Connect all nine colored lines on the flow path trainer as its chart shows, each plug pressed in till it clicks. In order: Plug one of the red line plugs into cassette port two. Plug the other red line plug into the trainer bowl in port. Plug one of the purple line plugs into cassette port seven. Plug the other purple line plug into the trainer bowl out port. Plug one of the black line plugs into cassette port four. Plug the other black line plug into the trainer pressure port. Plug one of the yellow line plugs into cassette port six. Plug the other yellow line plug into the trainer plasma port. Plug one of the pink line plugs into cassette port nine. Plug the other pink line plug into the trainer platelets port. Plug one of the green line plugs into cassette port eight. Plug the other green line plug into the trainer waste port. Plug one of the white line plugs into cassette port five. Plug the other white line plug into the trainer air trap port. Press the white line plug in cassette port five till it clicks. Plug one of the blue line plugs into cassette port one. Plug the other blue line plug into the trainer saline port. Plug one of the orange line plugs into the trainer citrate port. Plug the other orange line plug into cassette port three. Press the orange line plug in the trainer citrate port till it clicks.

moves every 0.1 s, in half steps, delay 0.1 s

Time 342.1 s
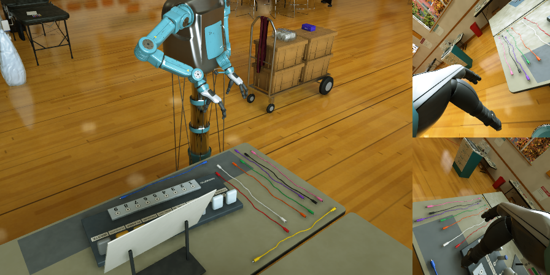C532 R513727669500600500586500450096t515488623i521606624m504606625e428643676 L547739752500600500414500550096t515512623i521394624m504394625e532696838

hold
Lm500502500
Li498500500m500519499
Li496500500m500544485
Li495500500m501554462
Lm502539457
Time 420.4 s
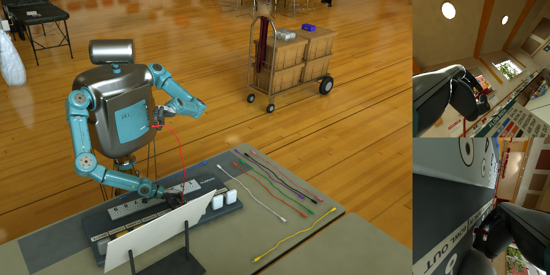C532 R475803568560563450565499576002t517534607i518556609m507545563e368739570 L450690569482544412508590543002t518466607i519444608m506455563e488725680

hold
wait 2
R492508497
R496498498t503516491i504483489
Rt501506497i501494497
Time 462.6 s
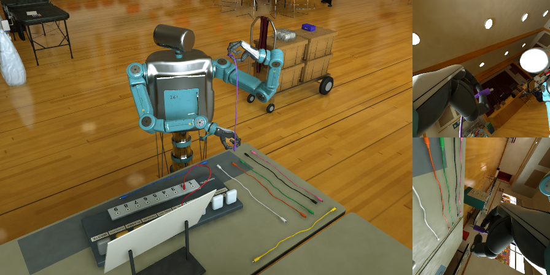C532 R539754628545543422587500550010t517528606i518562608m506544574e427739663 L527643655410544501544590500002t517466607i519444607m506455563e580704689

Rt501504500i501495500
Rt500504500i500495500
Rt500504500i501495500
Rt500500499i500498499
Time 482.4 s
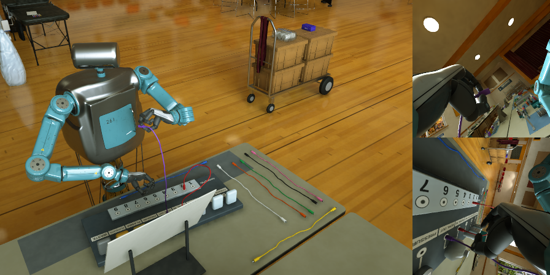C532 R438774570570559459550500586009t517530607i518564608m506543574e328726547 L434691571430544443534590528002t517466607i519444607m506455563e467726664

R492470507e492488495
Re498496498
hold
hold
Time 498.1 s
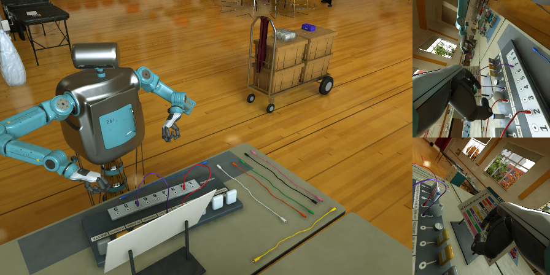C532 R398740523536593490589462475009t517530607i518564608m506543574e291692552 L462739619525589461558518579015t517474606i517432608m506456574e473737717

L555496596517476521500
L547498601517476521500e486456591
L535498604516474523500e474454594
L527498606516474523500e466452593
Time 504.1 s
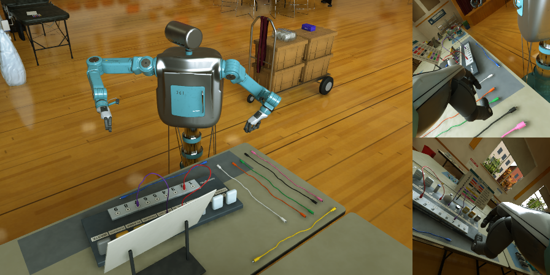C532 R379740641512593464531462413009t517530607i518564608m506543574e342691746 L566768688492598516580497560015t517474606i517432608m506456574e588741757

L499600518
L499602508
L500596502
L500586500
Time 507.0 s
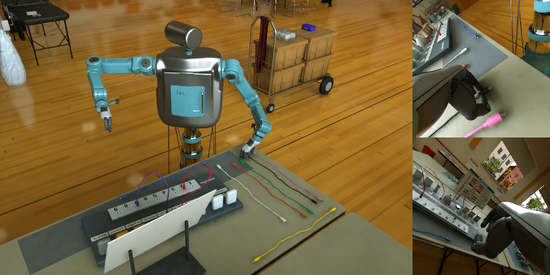C532 R379740641512593464530462413009t517530607i518564608m506543574e342691746 L563814693504597523579483559005t517467606i518439608m506456574e573750762

L504508506504500498500t500497500i500505500
Lt500501499i500501499
Lt500499498i500502498m500500499
Lt501496497i501504498m500500497
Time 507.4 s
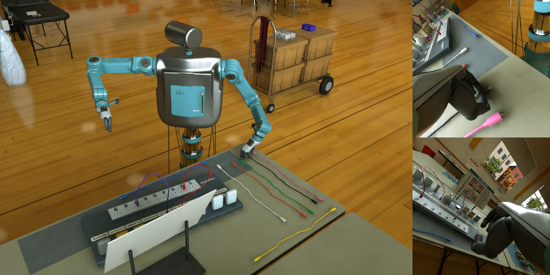C532 R379740641512593464530462413009t517530607i518564608m506543574e342691746 L563814693504597524579482559002t517465607i518442608m506456574e573750762

hold
L504506504506498500500m500500497
L504508504512498505500t500496499i500505499m500500497
L502508504519496513500m500500497
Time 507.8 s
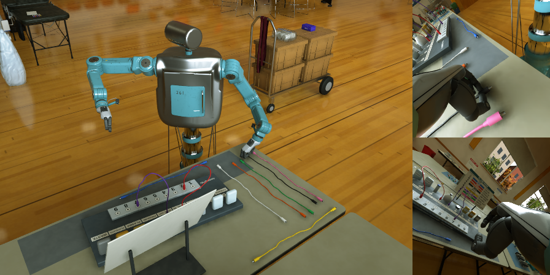C532 R379740641512593464530462413009t517530607i518564608m506543574e342691746 L564814694504597525579482559001t518465605i519442607m507456571e574750762

L504508504527494518500t500495498m500500497
L504508504533492520500i501505498m500500497
L504510504536492522500m500500497
L502510504536492522500m500500497
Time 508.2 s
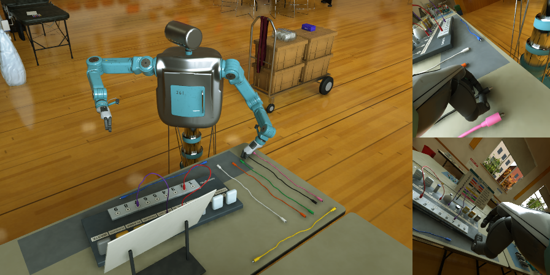C532 R379740641512593464530462413009t517530607i518564608m506543574e342691746 L563814694490591540579482559001t518465606i518443607m507456567e577752754

L502510506536492522500
L502510506536494522500m500499498
L502510506536494522500
L501510508527494516500
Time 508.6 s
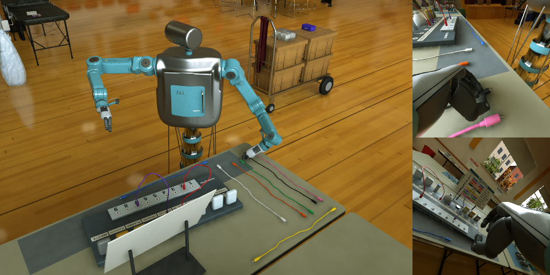C532 R379740641512593464530462413009t517530607i518564608m506543574e342691746 L563813694473576559579482559001t518465606i519443607m507456564e579753743

L501510508515498507500
L501510508508500501500
hold
hold
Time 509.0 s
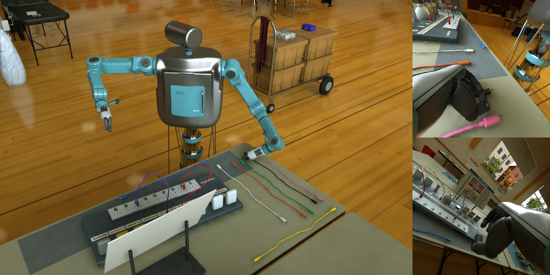C532 R379740641512593464530462413009t517530607i518564608m506543574e342691746 L563813694465567566579483559002t518465606i519443607m506455563e579754737

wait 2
L501508508t501491496i501508496m500500501
L501504508t501486493i502512493
L501496508t502486493e513492509
L500482506i502514492m500499500e519486513
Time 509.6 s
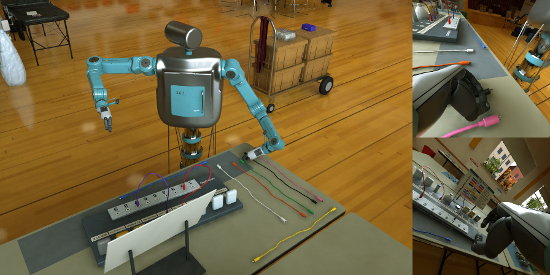C532 R379740641512593464530462413009t517530607i518564608m506543574e342691746 L563813695466567566579482559001t518465606i520443608m506456563e579754737

L500456504t502486492e525480518
L498432500t502487493i499512492m500500499e534470522
L494412498500500500500t502489495i502510494e546458525
L486400497t502488494i502512493e546454523
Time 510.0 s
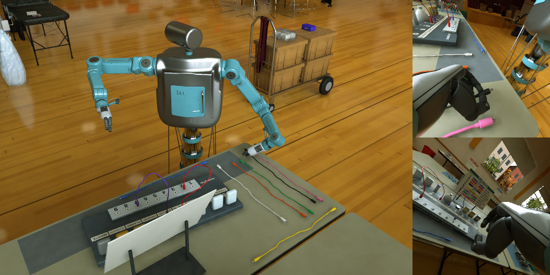C532 R379740641512593464531462413009t517530607i518564608m506543574e342691746 L563805696466566567579481559001t518465606i519443608m506455563e584749741

L472396494498500504500t502487493i500513492e535462518
L459396493495502508500t502486492i502514491e533462510
L451396489491504513500e524472504
L447398488487504517500e510488499
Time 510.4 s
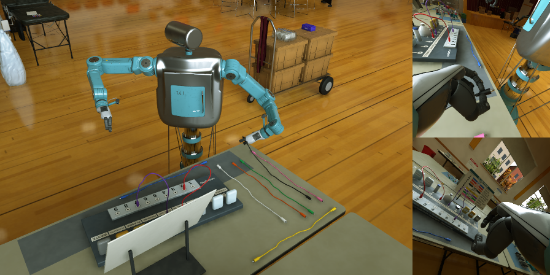C532 R379740641512593464530462413009t517530607i518564608m506543574e342691746 L557783694466567566580484558001t518465606i522443608m506455563e593741745

L443400488483506521500
L443400488482506523500
L443400486482506523500
L443402484483506521500
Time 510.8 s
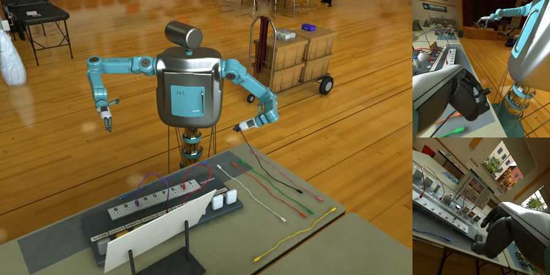C532 R379740641512593464530462413009t517530607i518564608m506543574e342691746 L545762692460570559583500556001t517465606i518443608m506455563e594739744

L439408480481506521500
L432418475482506523500
L424430469482506523500
L413442466481506521500
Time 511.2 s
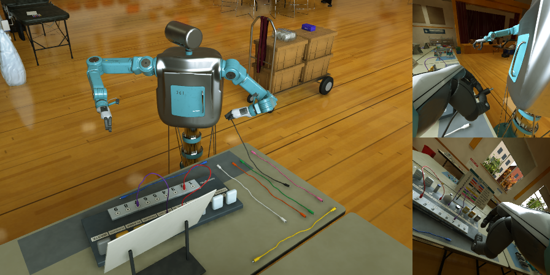C532 R379740641512593464530462413009t517530607i518564608m506543574e342691746 L532743687452571552584520550001t518465606i518443608m506455563e594741736

L405452464481504521500
L401458465481504521500
L398460469481506521500
L396462473481506521500
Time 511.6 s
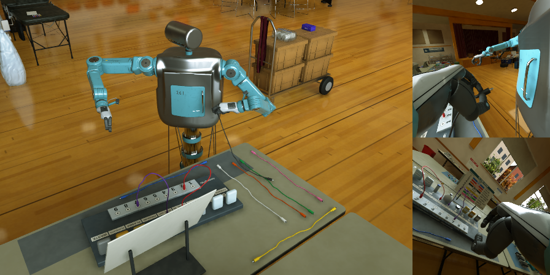C532 R379740641512593464530462413009t517530607i518564608m506543574e342691746 L513732680445570545582538542001t518465606i518443608m506455563e588745720

L394460479482504523500e425532433
L393460483480504523500e418530439
L393458487479504521500e414524442
L395460489479504521500
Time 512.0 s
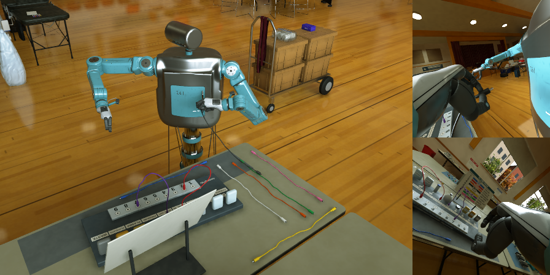C532 R379740641512593464530462413009t517530607i518564608m506543574e342691746 L490724675436567539577555532001t518465606i518443608m506455563e574751705

L407460488479506521500
L427462485479506521500
L470466478481504521500
L516470473481504521500t502488494i503512492
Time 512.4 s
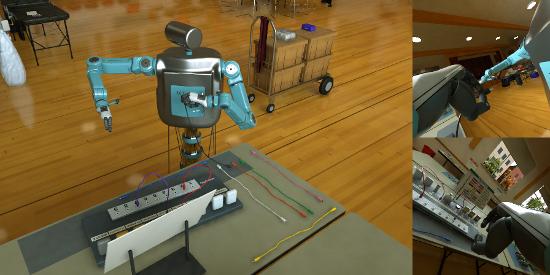C532 R379740641512593464530462413009t517530607i518564608m506543574e342691746 L471715673429562533569569519001t518465606i518443608m506455563e558753694

L562472468481506521500t502492496i502508495
R502500500t500497500i500503500 L592476462481506521500t501494497i501506496
R510498499498498502500t499491500i499508500 L606478461481506521500t501493497i502507496
R520494501494494504500t499487500i499512499 L608478461481506519500t501492496i502508495
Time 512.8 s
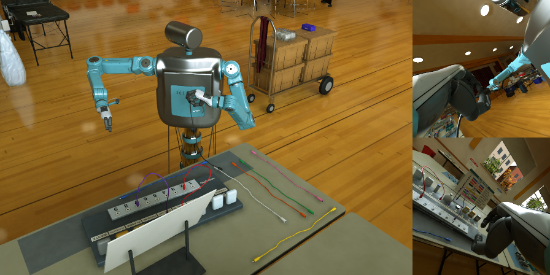C532 R379740641512593464530462413010t517529607i518565608m506543574e342691746 L481709666421555528558581507001t518465606i518443608m506455563e559752694

R540488501490486507500t498490501i499510500 L608478461481508519500t501490495i502510494
R558484500487480509500t499495500 L606476463483508517500t501489494i501511493
R574480495483476513500 L600474465487506513500t501487493i502512492
R584478492479472515500 L588472468491504509500t502486492i503513491
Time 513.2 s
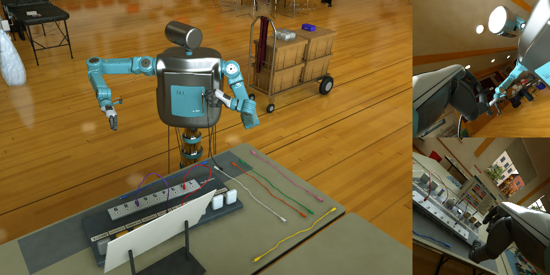C532 R387738641511591459540458418028t516517607i516577608m506543574e342693745 L503703658415546525546588493001t518465606i518443608m506455562e564749693

R586476490479470515500t500499500 L564468476
R585476488479470515500 L541462485
R583476486479470513500 L520450493t501488494i502512493
R585476486477470514500 L506438498500500500500t501492496i502508495
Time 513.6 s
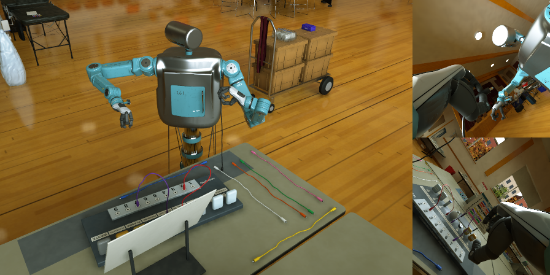C532 R405733639511585448560453436029t516516607i516578608m506543574e343700737 L518696653414544525542590488001t518465606i519443608m506455562e569743688

R585478488477472516500 L500422500t500494497i498507495
R586478492479472515500 L500408500t501494497i496506495
R586478496479470515500 L500394500
R588476498479470515500 L498388500i501506496
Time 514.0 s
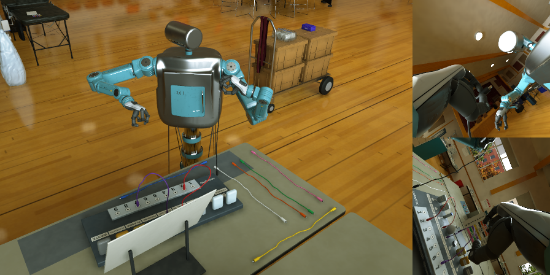C532 R423727636514577438577452458029t516516607i516578608m506543574e346708726 L518680652414544525543590488002t518465607i518443608m506455562e570734680

R590476500479470515500e528516436 L500384500t501493497
R588476502479470513500e532510436 L500384500t501491496i502508495
R589476506477470514500e534508438 L500384500t501490495i502509494
R589478508477472516500e538504435 L500386500t501488494i502511493
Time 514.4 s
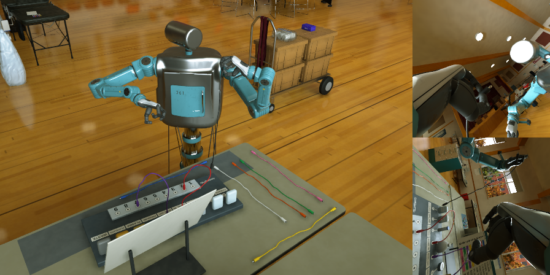C532 R440723636519570431588456480029t516516607i516578608m506543574e352712712 L518659652414544525543590488001t518465606i518443608m506455562e570718670

R589476510479472515500e542498435 L500386500t501487494i502512493
R587476510479470515500e548494435 L500386500t501486493i503513492
R587476508479470515500e548488437 L498390502
R587478506479470515500 L498400502
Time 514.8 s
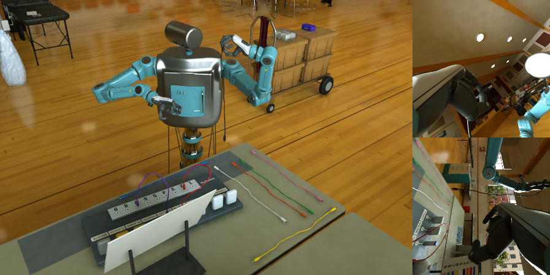C532 R461717638528559425594467509029t516516607i516578608m506543574e361712699 L518632652414544525543590488001t519465607i519443608m506455562e568696664

R587476506479470515500 L500422500
R587476506479470513500 L500446500
R586476504479472513500 L500472500t501488493i503512492
R584476502479472515500 Lt501492496i502508495
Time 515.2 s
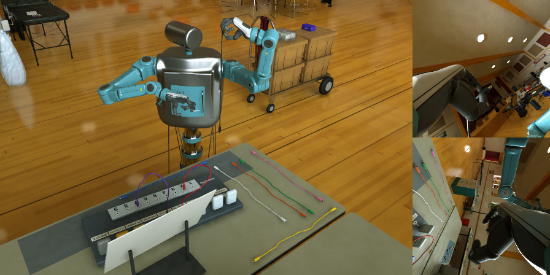C532 R478712639537552423593479531029t516516607i516578608m506543574e373707686 L518616653414544525543590488001t518465607i518443608m506455562e565680663

R576478501481474515500 Lt500494497i501507496
R566482499483478511500
R546488499488484507500
R528492500492490505500 L500500500
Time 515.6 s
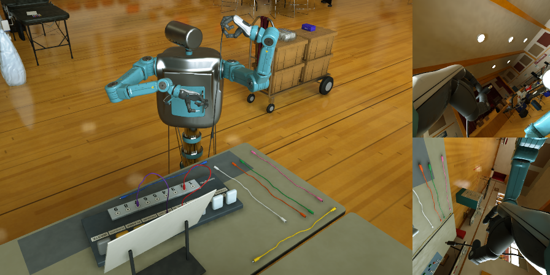C532 R497707639548544424585496552029t516516607i516578608m506543574e385699677 L518614653414544525542590488001t518465607i518443608m506455562e565679663

R514494499496494502500
R504498500
hold
hold
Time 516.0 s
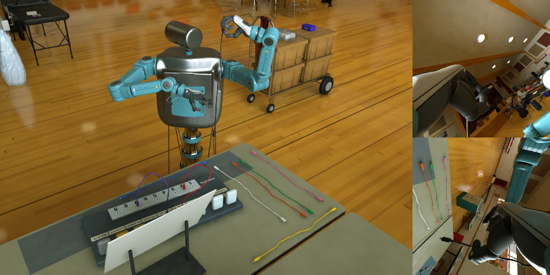C532 R501706639551543426582500557029t516516607i516578608m506543574e389697675 L518614653414544525542590488001t518465607i518443608m506455562e565679663

hold
hold
R498500498
hold
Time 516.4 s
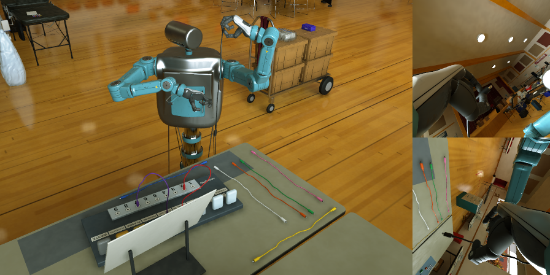C532 R501706639551543426582500557029t516516607i516578608m506543574e389697675 L518614653414544525542590488001t518465607i518443608m506455562e565679663

hold
hold
hold
hold
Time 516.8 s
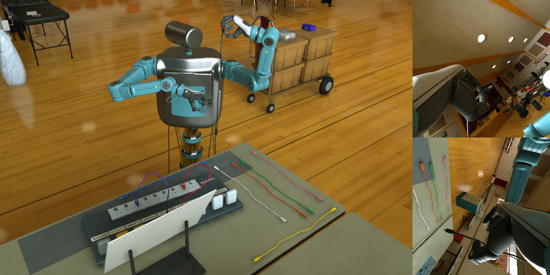C532 R500706639551543426582500557029t516516607i516578608m506543574e389697675 L518614653414544525542590488001t518465607i518443608m506455562e565679663

hold
hold
hold
hold
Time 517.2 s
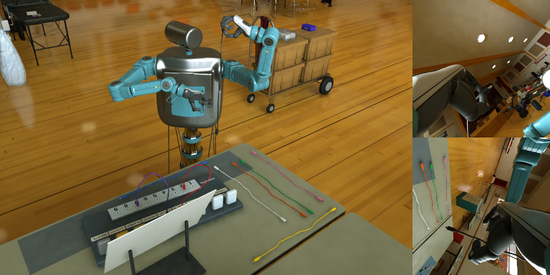C532 R500706639551543426582500557029t516516607i516578608m506543574e389697675 L518614653414544525542590488001t518465607i518443608m506455562e565679663

hold
hold
hold
hold
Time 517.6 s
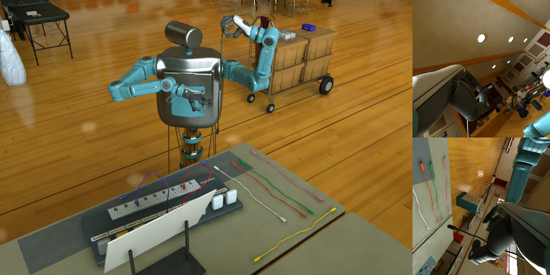C532 R500706639551543426582500557029t516516607i516578608m506543574e389697675 L518614653414544525542590488001t518465607i518443608m506455562e565679663

hold
hold
hold
hold
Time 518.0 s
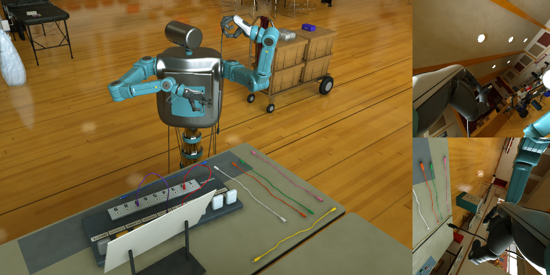C532 R500706639551543426582500557029t516516607i516578608m506543574e389697675 L518614653414544525542590488001t518465607i518443608m506455562e565679663

hold
hold
hold
hold
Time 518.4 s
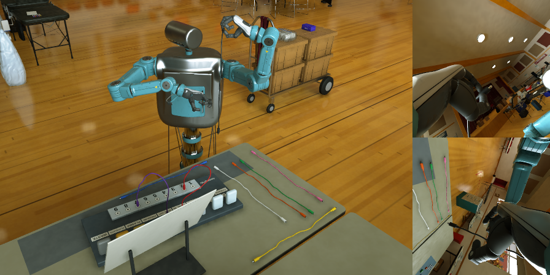C532 R500706639551543426582500557029t516516607i516578608m506543574e389697675 L518614653414544525542590488001t518465607i518443608m506455562e565679663

hold
hold
hold
hold
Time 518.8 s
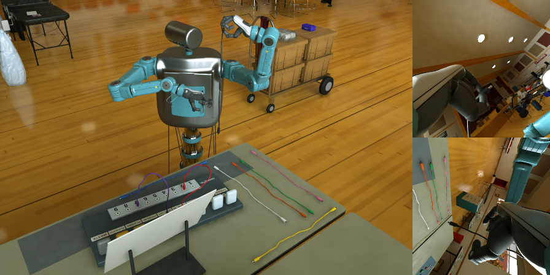C532 R500706639551543426582500557029t516516607i516578608m506543574e389697675 L518614653414544525542590488001t518465607i518443608m506455562e565679663

hold
hold
hold
hold
